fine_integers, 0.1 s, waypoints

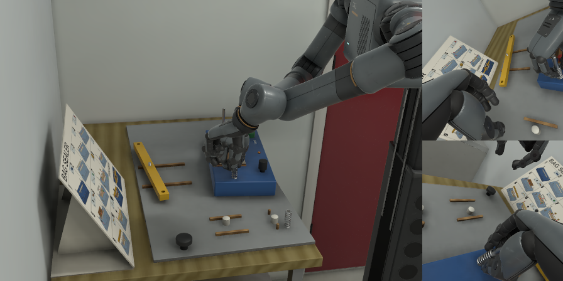R 456 83 106, -2 0 -100, 67 74 -1, 12, tips 16 29 123, 25 59 125, 6 57 125, -14 42 57. L 499 252 208, 0 0 -100, -82 57 0, 28, tips 17 -24 124, 26 -69 124, 6 -69 124, -13 -40 67. Base. Camera 591 1430 840, -4 -90 -44, -100 3 3
45561,8296,10552,-11265,-29147,73,1199,1648,2925,12346,2454,5866,12489,560,5683,12468,-1350,4236,5703,49876,25153,20768,14479,-27853,-7,2817,1650,-2439,12355,2552,-6893,12449,560,-6921,12448,-1311,-4024,6653,0,0,0

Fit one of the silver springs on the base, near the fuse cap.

45574,8327,10630,-11266,-29147,78,1556,1649,2781,12345,2454,6171,12489,560,5987,12467,-1329,4162,5752,49829,25205,20791,14479,-27853,-8,2805,1644,-2383,12355,2518,-6936,12451,560,-6945,12447,-1323,-4049,6605,5,0,-2
